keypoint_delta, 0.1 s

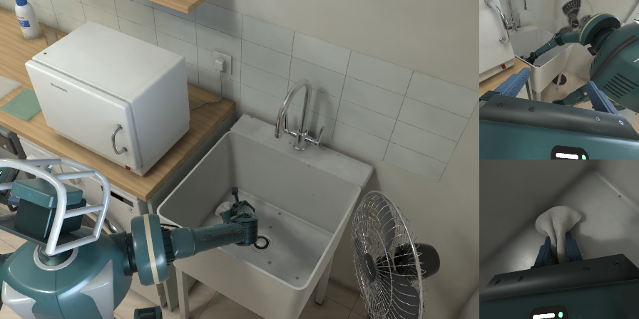R -16 1588 1177, -28 82 51, 87 0 49, 25. L -551 1066 882, 95 32 -5, -6 5 -100, 110. Camera 1613, 1 73 68, 100 -2 0

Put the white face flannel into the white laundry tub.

R501501500467500482532500518 L500500500
